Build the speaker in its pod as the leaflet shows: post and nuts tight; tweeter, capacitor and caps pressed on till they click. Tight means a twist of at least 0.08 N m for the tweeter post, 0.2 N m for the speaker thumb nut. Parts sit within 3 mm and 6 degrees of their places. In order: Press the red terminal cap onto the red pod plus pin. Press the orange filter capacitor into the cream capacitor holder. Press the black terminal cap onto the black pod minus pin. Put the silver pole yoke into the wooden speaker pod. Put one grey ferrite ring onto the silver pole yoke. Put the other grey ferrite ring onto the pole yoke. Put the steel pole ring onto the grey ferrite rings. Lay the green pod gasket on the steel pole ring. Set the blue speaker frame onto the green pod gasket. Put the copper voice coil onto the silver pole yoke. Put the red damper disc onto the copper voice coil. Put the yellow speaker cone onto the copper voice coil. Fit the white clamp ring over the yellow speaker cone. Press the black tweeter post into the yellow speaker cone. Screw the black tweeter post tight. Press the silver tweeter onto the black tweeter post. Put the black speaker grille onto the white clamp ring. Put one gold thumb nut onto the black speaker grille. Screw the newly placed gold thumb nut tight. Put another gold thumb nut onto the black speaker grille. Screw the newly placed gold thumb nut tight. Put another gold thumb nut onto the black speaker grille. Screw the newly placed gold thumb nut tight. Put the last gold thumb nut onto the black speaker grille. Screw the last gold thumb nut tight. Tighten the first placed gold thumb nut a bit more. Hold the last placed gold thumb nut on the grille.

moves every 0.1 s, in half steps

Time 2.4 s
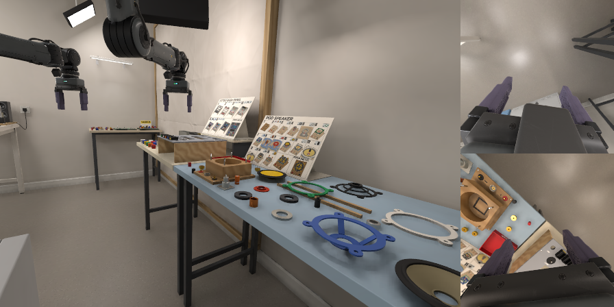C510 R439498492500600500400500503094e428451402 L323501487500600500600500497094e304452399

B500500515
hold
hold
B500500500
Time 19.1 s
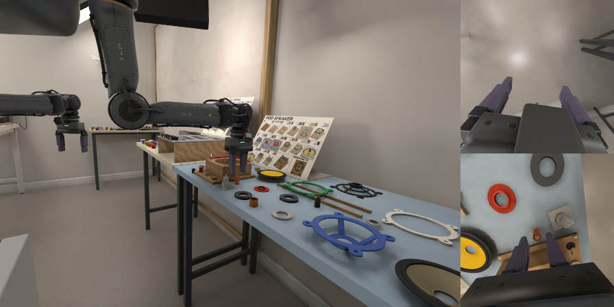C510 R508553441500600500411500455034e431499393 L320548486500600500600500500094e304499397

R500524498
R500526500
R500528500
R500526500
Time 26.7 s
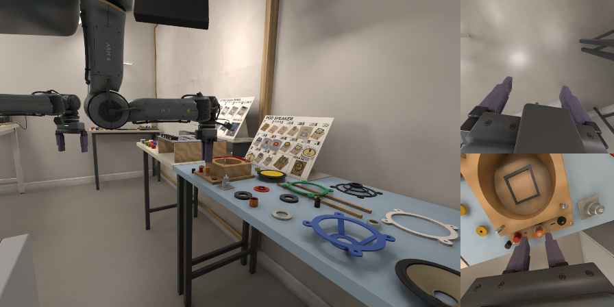C510 R476545457501600500539500408032e417499393 L320548486500600500600500500094e304499397

R459486540500566502500
R454496547500578502500
R452502547500578500500
R455508541500572500500
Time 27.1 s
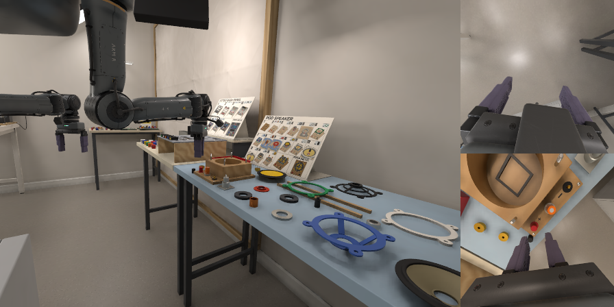C510 R466543467500600500484500401032e420499391 L320548486500600500600500500094e304499397

R466520533500558500500
R476532524500542500500
R488538514502522500500
R495538503
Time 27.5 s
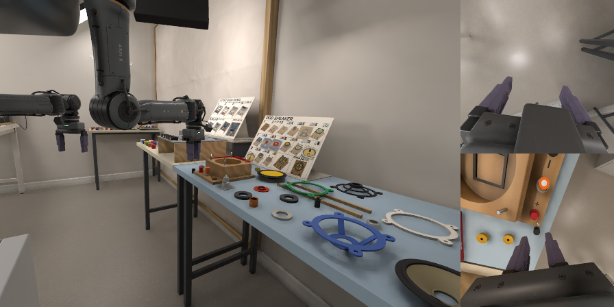C510 R461550473500600500453500412032e424500391 L320548486500600500600500500094e304499397

R498530500
R500520500
R500508500500500500500
hold
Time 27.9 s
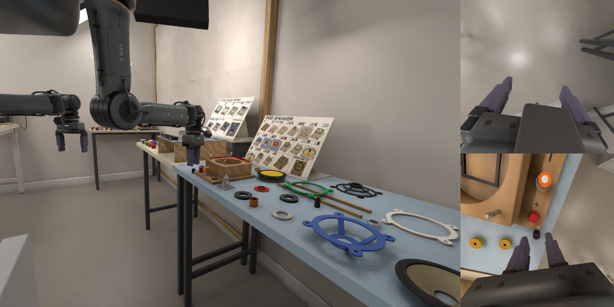C510 R460554473500600500453500412032e425500390 L320548486500600500600500500094e304499397

hold
R502500500
R502502500
R502512500
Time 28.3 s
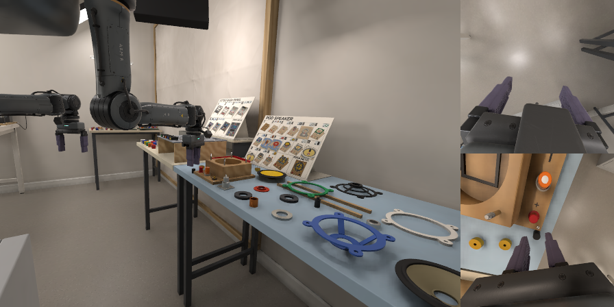C510 R460555473500600500453500412032e425500390 L320548486500600500600500500094e304499397

R502524500
R502530500
R502530500
R502524500
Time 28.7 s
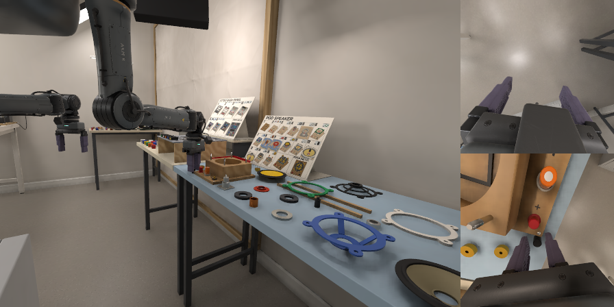C510 R461561473500600500453500412032e426500390 L320548486500600500600500500094e304499397

R500516500
R498508502
hold
R500500500
R502500500500500500469
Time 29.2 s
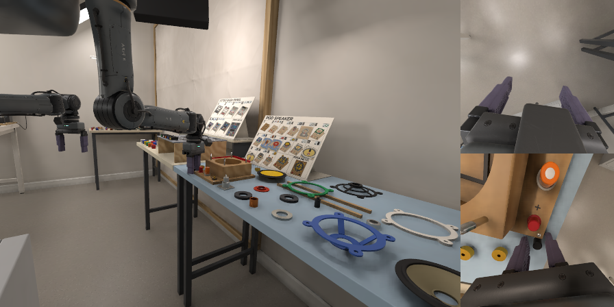C510 R461563473500600500453500412032e427500390 L320548486500600500600500500094e304499397

R500500500
hold
hold
hold
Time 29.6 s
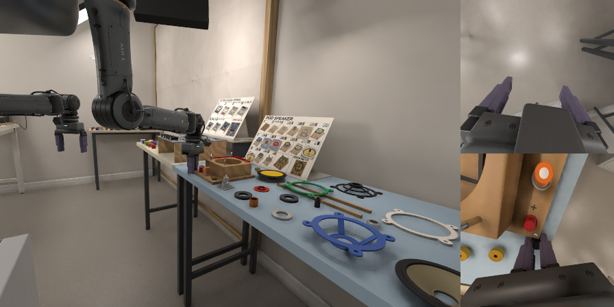C510 R460563472500600499453499412015e427500390 L320548485500600500600500500094e304499397

hold
hold
hold
R509486510
R509470508
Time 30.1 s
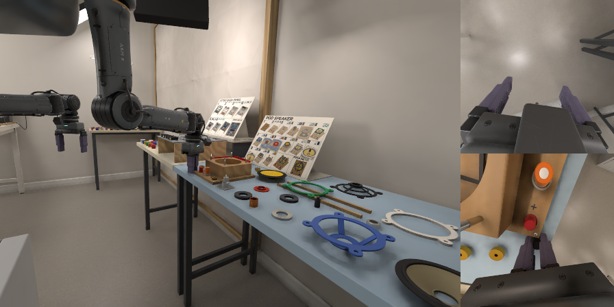C510 R460562472499600499453499412015e426500390 L320548486500600500600500500094e304499397

R512450504502496498500
R519438495502490498500
R530446468500474500500
R544458444498456500500
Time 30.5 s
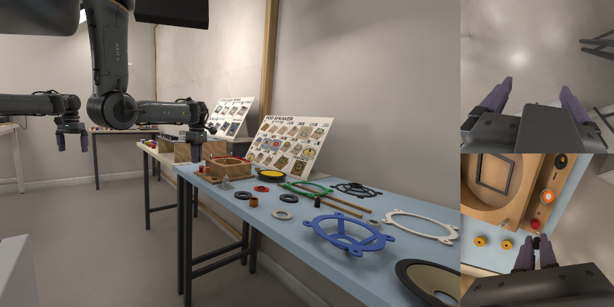C510 R465550468500600500466501406015e422499390 L320548486500600500600500500094e304499397

R558468429498444500500
R565474426498438500500e471498503
R563480425498438500500e478498509
R560486431498444500500
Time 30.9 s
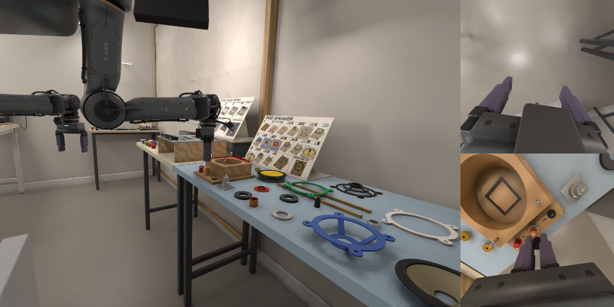C510 R478544453500600500507500400015e416499391 L320548486500600500600500500094e304499397

R548502443498454500500
R535518459498466500500
R520532477500480500500
R508540491
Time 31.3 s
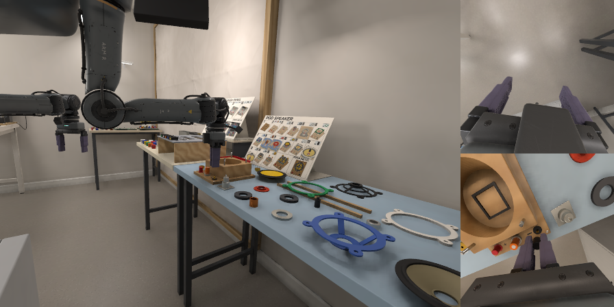C510 R486549443500600499533499406015e415499392 L320548486500600500600500500094e304499397

R502534498
R500520500500500498500
R500512500
R500510500
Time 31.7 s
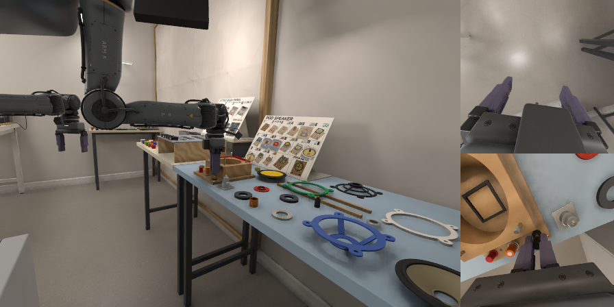C510 R486554443501600499533499406015e418499388 L320548486500600500600500500094e304499397

R500506502
hold
R500500500
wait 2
R500502500
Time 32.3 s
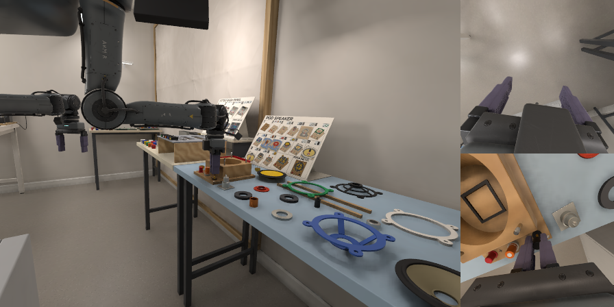C510 R486554443501600499533499406015e418499388 L320548486500600500600500500094e304499397

R500506500
R500508500
R502508500
R500506498
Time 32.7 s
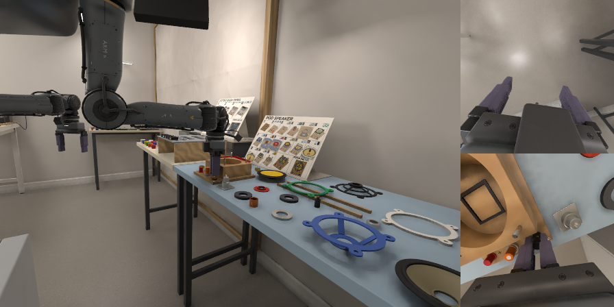C510 R486556443501600499533499406015e419499387 L320548486500600500600500500094e304499397

R500506498500498500500
R500508500500484500500
R500508500500470500500
R500506500500466500500
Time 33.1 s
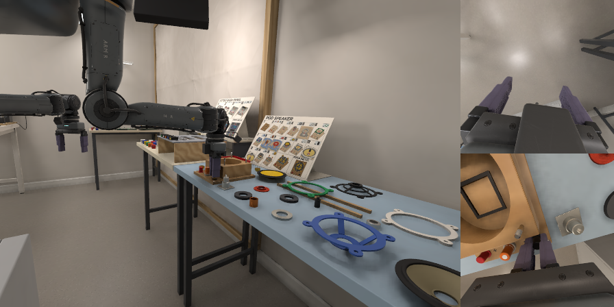C510 R486557443501600499547499412015e419499387 L320548486500600500600500500094e304499397

R500506500500464500500
R500510500500464500500
R500514500500468500500
R498512498500480500500
